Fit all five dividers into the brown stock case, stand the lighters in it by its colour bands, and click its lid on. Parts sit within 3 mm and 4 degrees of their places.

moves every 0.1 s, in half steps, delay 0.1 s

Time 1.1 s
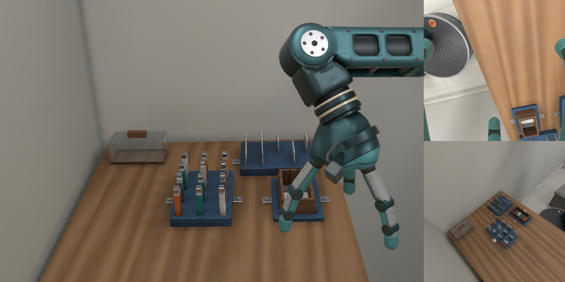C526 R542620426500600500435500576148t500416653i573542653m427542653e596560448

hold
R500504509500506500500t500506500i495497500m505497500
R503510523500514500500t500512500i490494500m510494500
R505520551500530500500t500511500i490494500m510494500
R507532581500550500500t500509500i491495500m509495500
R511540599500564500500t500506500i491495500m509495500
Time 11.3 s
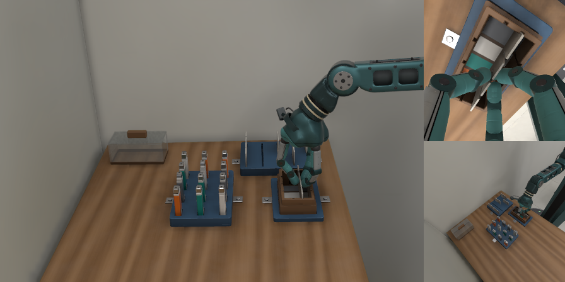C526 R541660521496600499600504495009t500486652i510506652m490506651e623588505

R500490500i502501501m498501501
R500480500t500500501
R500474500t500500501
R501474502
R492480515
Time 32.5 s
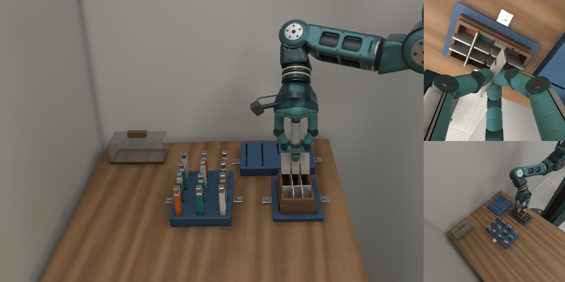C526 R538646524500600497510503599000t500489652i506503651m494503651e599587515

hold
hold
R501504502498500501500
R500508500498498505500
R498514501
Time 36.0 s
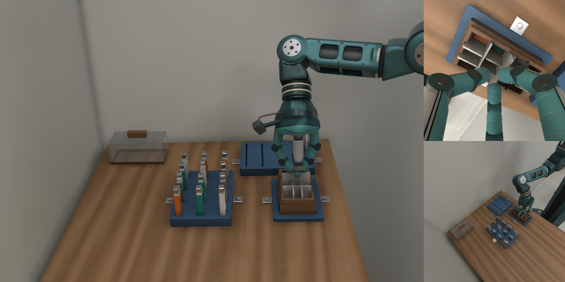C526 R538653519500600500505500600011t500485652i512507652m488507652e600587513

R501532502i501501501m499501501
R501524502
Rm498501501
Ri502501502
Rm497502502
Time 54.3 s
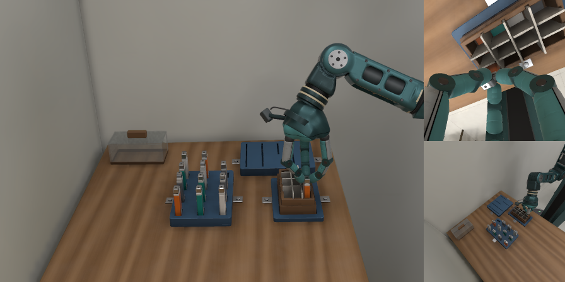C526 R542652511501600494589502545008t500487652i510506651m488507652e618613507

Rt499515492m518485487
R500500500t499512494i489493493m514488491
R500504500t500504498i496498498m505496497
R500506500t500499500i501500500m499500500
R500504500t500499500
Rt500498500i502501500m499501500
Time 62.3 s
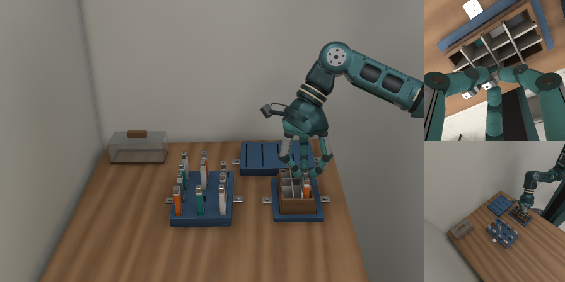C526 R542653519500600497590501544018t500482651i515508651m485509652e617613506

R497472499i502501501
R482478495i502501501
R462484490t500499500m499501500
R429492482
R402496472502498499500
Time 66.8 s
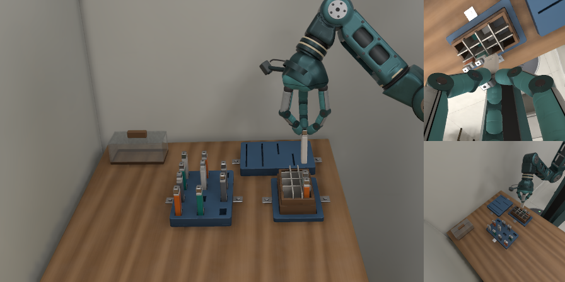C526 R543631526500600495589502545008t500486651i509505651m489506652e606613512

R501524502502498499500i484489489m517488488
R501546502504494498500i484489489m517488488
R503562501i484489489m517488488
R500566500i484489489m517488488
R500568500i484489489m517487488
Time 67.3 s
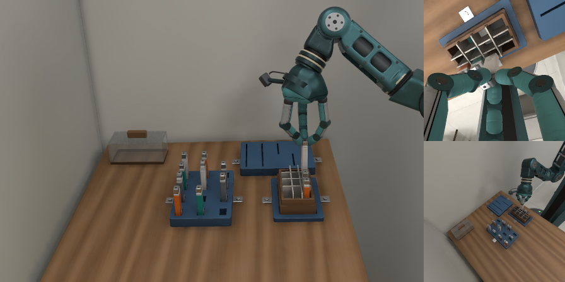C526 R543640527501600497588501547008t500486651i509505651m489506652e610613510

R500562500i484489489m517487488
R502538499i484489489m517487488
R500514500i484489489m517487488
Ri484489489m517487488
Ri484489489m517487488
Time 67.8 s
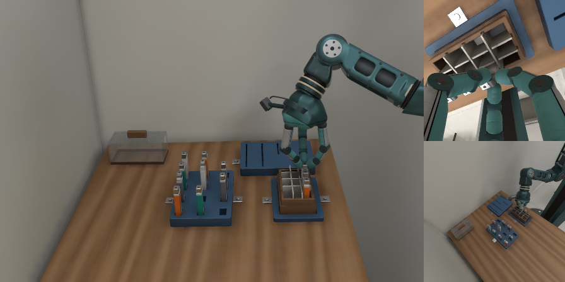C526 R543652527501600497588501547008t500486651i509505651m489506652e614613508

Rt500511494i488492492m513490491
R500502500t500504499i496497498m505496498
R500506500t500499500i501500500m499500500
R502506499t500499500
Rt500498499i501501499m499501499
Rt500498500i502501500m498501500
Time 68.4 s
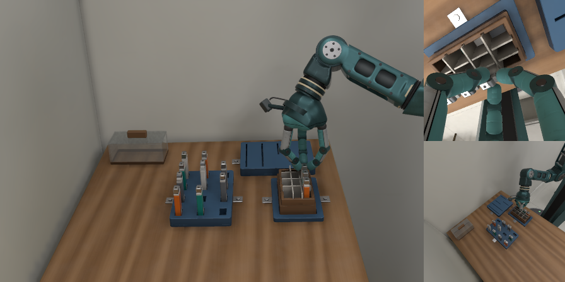C526 R543653527501600497588501547011t500484652i510506652m487507652e614613508

R498498501t500498500i502501500m498501500
R498490501
R500480500i504502500m498501500
R502474499
R498472501t500499501i504502501
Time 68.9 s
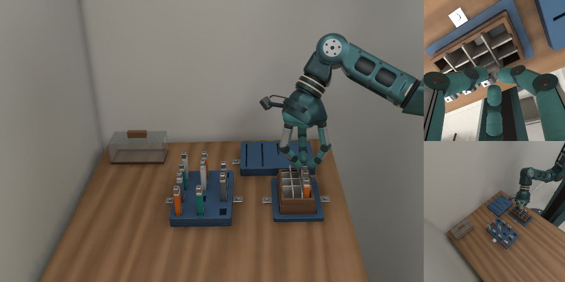C526 R543651527501600497588501547017t500482652i513507652m485509652e614613508

R481476498
R461484493
R429490488502500499500m499500500
R401494484503502501500
R387496482
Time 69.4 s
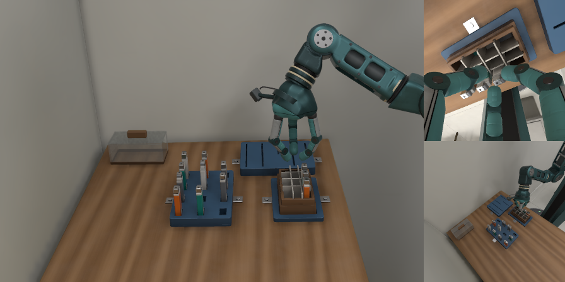C526 R535646525501600497588500547021t500481653i516509652m484509652e606613511

R388500481
R389502483503500501500
R394502483
R417506485502502504500
R446512491
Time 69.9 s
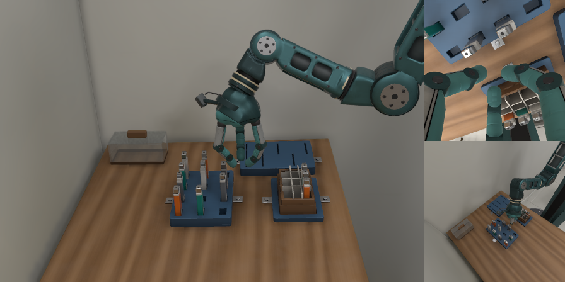C526 R505646520501600499589499546021t500481653i516509652m484510652e582606515

R476522496501500502500
R494526501
R501518502
hold
hold
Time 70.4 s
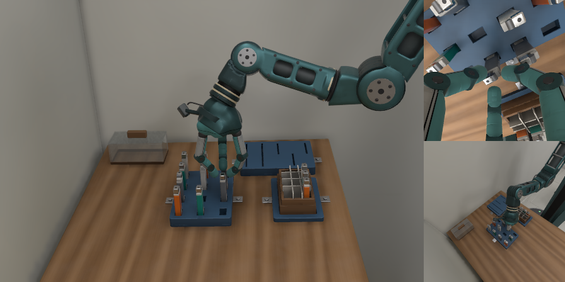C526 R498650519500600500589500546021t500481653i516509652m484510652e577604515

R500508500t500503500i498499500m502499500
R500512500t500505500i496498500m503498500
R500510500t500505500i496497500
Rt500505500i495497500m504498500
Rt500501500i495497500m501499500
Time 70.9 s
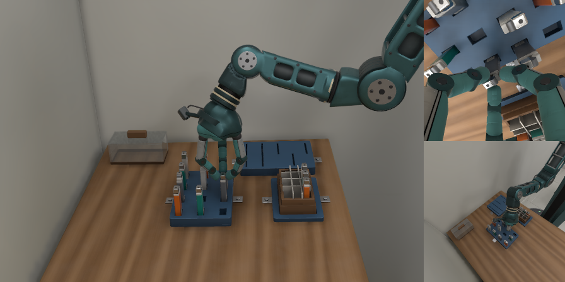C526 R498652519500600500589500546015t500485653i514508653m486508652e578605515

Rt500505497i494497496m506497497
Rt500510494i488493492m512493493
R500496500t500515492i484491489m518490489
R500478500
R503460501m517490489
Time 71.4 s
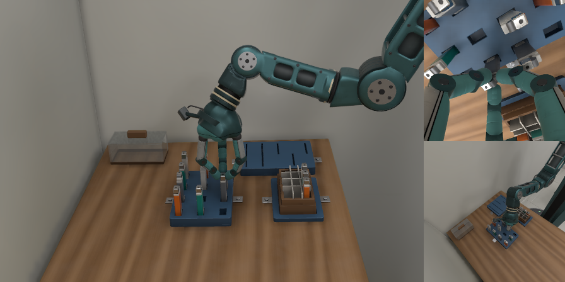C526 R498652519500600500589500546009t500487652i510506651m487507652e578605515

R513452505m517489489
R529454510i485491490
R556458519497502499500t500514492m518489488
R579460526i484491490m518489488
R589460528497500499500m518489488
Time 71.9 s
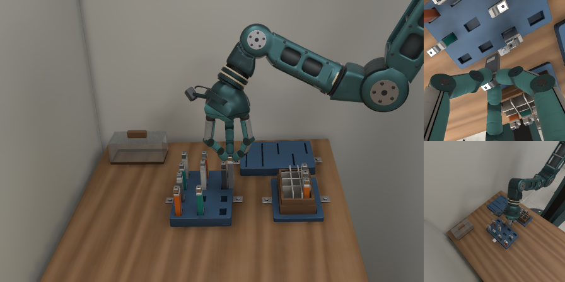C526 R504641521500600499589500546008t500488652i510506651m488507651e581606516

R590464529497500499500m518489488
R590468529497500499500
R589474528497500499500
R587484528497500499500
R586494529496500497500m518488488
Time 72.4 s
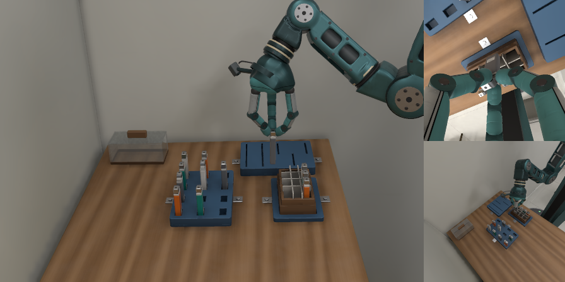C526 R528632529499600497589503545008t500488651i509505651m488507651e595610516

R569500522i485492490m518488488
R545504514m518488488
R521504506m518488488
Rm518488488
R498500501m518488488
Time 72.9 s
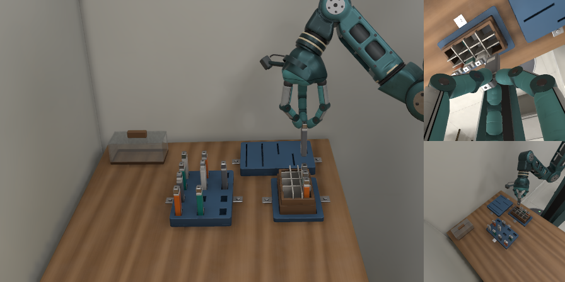C526 R543631534499600495589503545008t500488651i509505651m488507651e604612514

Ri485492491m518487488
R501504502m518487488
R501522502500502500500t499514492m518487488
R499546503498504501500m518487488
R499562503m517487488
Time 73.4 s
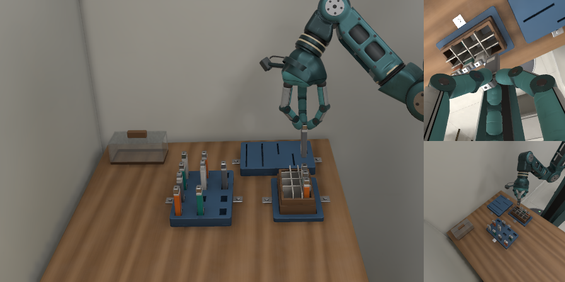C526 R543633534500600496589502545008t500488651i510506651m488507651e605612514

R499570503m517487488
R500570500i485492491m517487488
R500564500i485492491m517487488
R500538500i485492491m517487488
R500514500i485492491m517486488
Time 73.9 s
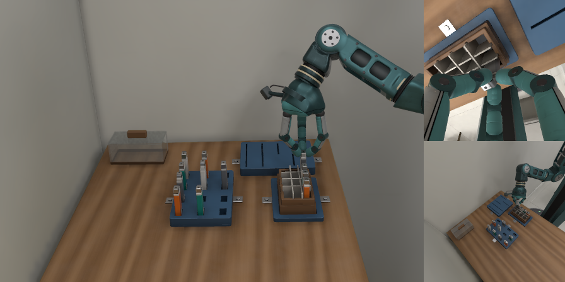C526 R543651534500600495590503544008t500488651i510506651m488507651e611613510

Rt499514493i485492491m517486488
Rt499514493i485492491m517486488
Rt499511494i489494493m513489491
R500502500t500504498i496498498m505496497
R500506500t500499500i501500500m499500500
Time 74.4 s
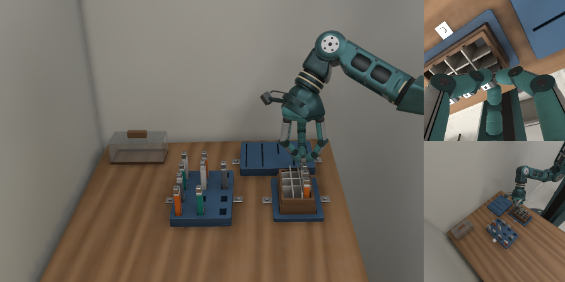C526 R543652534499600495590503544008t500488652i510506651m488507651e612613509

Rt500499500
Rt500498500i502501500m499501500
Ri502501500m498501500
R500500500t500498500i502501500
R500490500
R500478500t500498500i502501500
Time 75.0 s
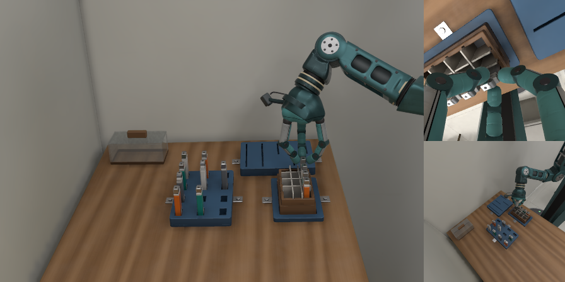C526 R543653534499600495590503544016t500484652i513507651m485509652e612613509

R500472500t500498500i503502501
R497472499t500498500i503502501
R481476503m499500501
R461484508
R432490516502500499500
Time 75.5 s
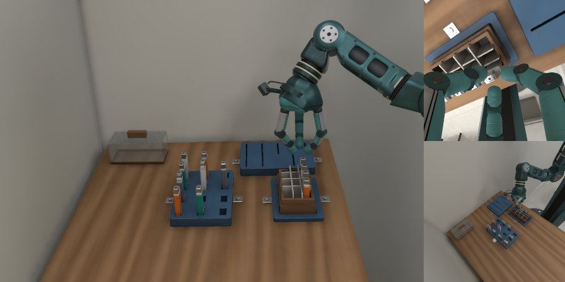C526 R541647535499600495590503544020t500482652i516509652m484509652e609613511

R403494521504498498500t500499500
R389496523
R389498523503498501500
R391500522
R393500522504500503500
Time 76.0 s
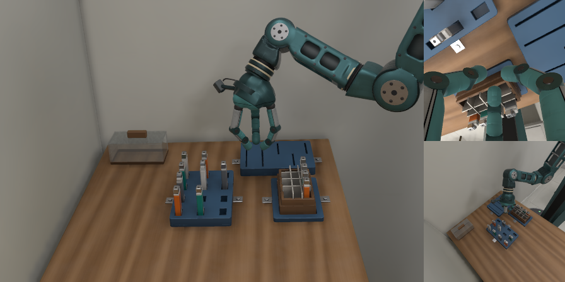C526 R514645540501600497589501545021t500481652i516509652m483510653e589608521

R393502523504500503500
R395504522504498503500
R418508518503498501500
R448512512
R477522507
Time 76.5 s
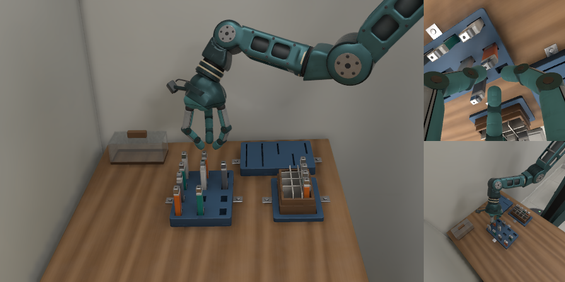C526 R489647545501600499589499546021t500481652i516509652m483510653e566596528

R495526503
R500518500501500502500
R500508500
hold
hold
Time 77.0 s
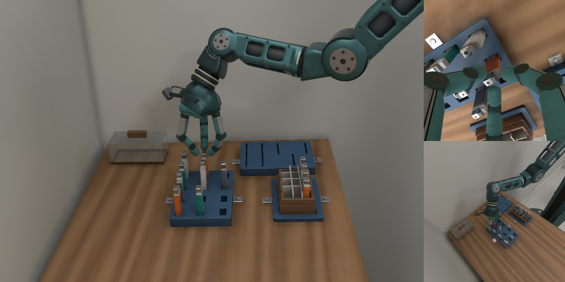C526 R487651546500600500589500546021t500481652i516509652m483510653e564593529

R503506501t500502501i498499501m503498500
R503510501t500504501i496498501m505497500
R503508501t500505500i496498500
R500502500t500506500i495497500m505497500
Rt500502499i498499499m501499499
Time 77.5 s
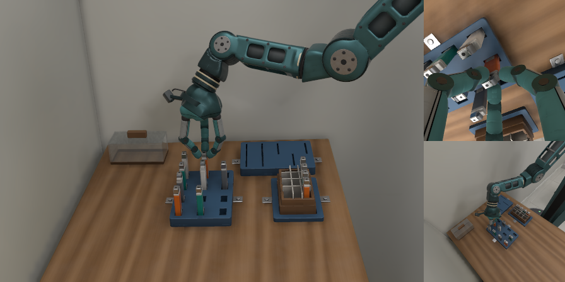C526 R488652546500600500589500546013t500485653i513508653m487507653e564594529

Rt500506497i492495495m508496495
Rt500511494i486492491m514492491
R500496500t500515492i481489488m519489488
R500476500
R500454500
R500436500m519489488
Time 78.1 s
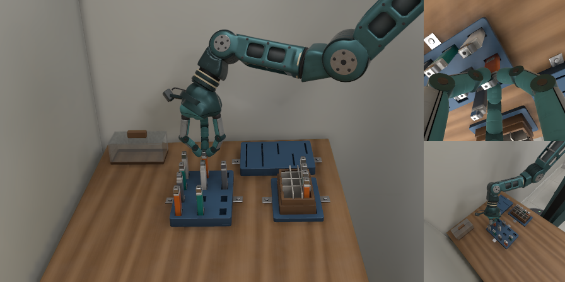C526 R488651546500600500589500546009t500486652i511506652m489506652e564594528

R502426499t500515492
R513426489i482490488
R531436476
R557458457497500499500
R576478442
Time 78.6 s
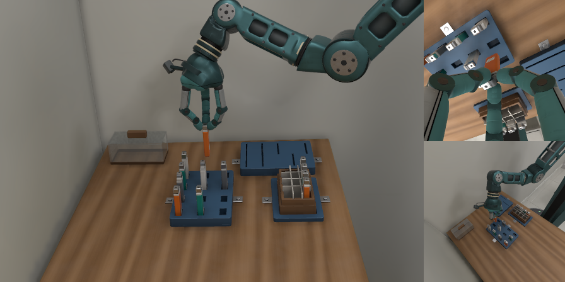C526 R491633543500600500589500546009t500486652i511506652m489506652e565595528

R587498433497500499500
R590510429497500499500
R588518430
R587524433496500497500
R587526433495500498500
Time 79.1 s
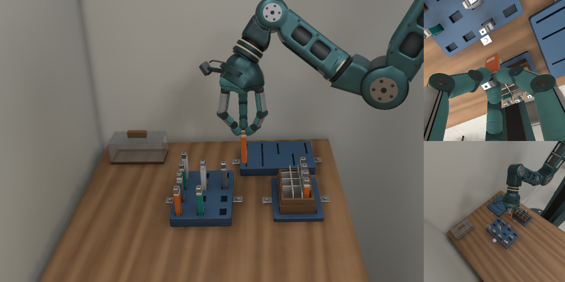C526 R510631528499600498589502546009t500486652i511506652m489506652e583607518

R585526436
R567522450497500499500
R544518467
R519512484
hold
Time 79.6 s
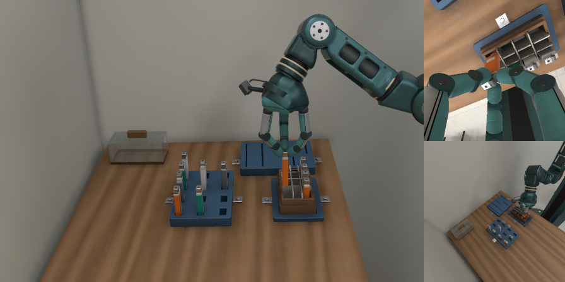C526 R532637512499600496589503545009t500486652i511506652m489506652e604612510

hold
hold
R500502500501498502500
R500510500503498501500i482490489m519488487
R500528500503498501500
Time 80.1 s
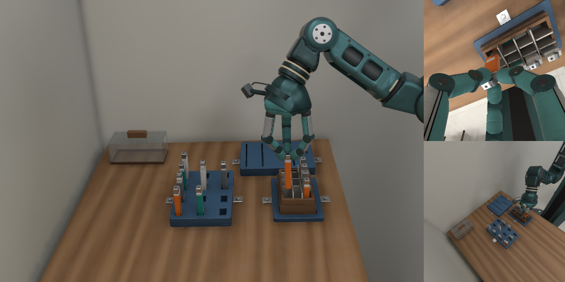C526 R532638512499600496589503546009t500486652i511506652m489506652e605613510

R500548500
R500560500
R500558500
R502538499
R500514500
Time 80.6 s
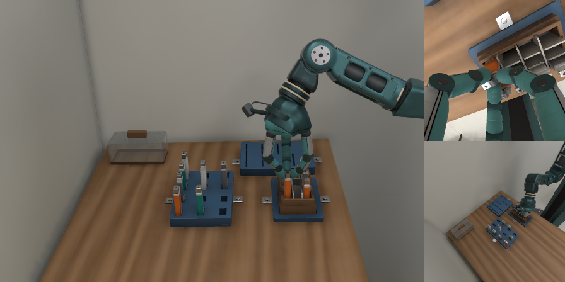C526 R532650512499600497588502547009t500486652i511506652m489506652e610613509

hold
hold
R500502500t500512494i486493492m515491491
R500506500t500504498i495497497m505497497
Rt500499500i501500500m499500500
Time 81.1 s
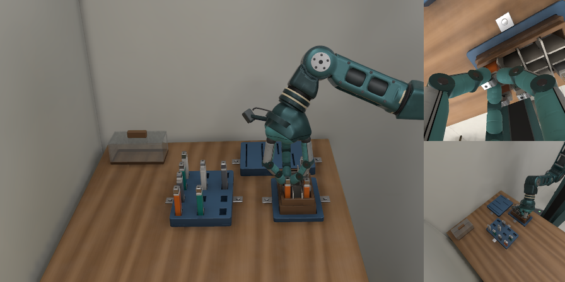C526 R532653512499600497588502547009t500486652i511506652m489506652e610613508

Rt500499500
Rt500498500i501501500m499501500
Rt500498500i502501500m498501500
R500492500t500497500i503502500
R500480500i502501500
R500472500t500499500i502501500m498501500
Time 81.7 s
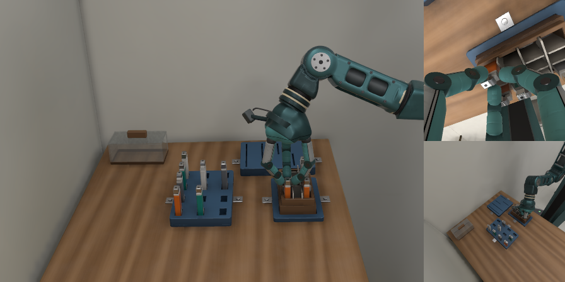C526 R532652512499600497588502547017t500482652i514508652m486508652e610613508

R498472501i502501500
R481478498m498501500
R458484496502500499500
R425490492
R399494489502500499500
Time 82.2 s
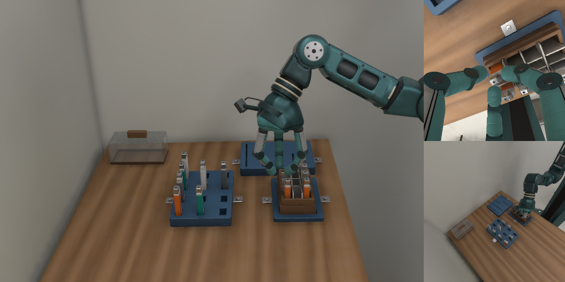C526 R528646511499600498588502547021t500481652i516509652m484509652e605613509

R386496489
R383498488502502499500t500499500
R386500489
R390504489
R416508492501500502500
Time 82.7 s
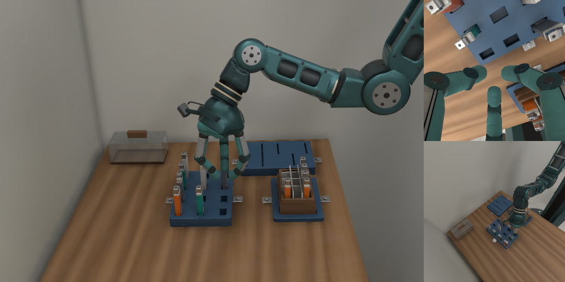C526 R496646508501600499589500546022t500480652i516509652m483510652e578605511

R444512494
R472522498
R493526499501500502500
R501518502
hold
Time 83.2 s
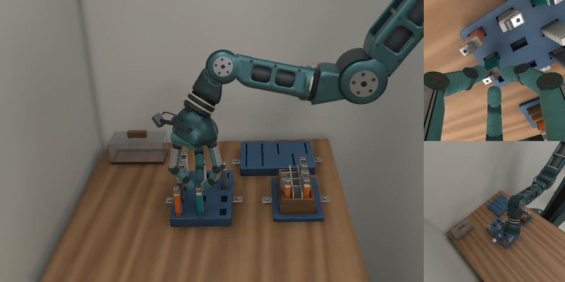C526 R486651507501600500589499546022t500480652i516509652m483510652e567599511

hold
hold
R499506498t500505500i497498500m504498500
R499510498
R499508498t500505500i496498500m504498500
R500502500t500505500i496498500m504498500
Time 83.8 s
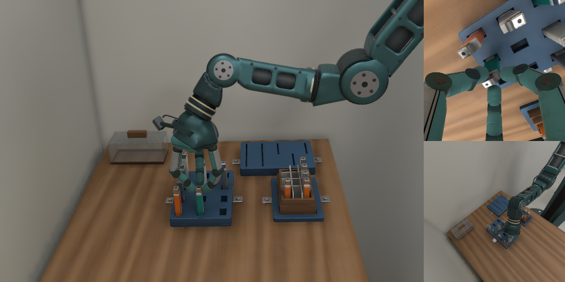C526 R486652507500600500589500546018t500483652i515509652m485509652e567599511

Rt500499500i496498500m500500499
Rt500504498i496498498m505497497
Rt500510495i489494493m513493493
R500498500t500516491i483490488m519489488
R500480500t500516492m519489488
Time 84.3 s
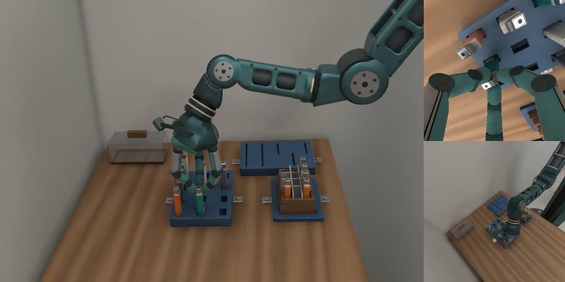C526 R486652507500600500589500546011t500486652i511506652m488507652e567599511

R503460501t500515492
R513452505
R531454509
R559456516498500501500m518489488
R582458522t500515492i488493492m519488488
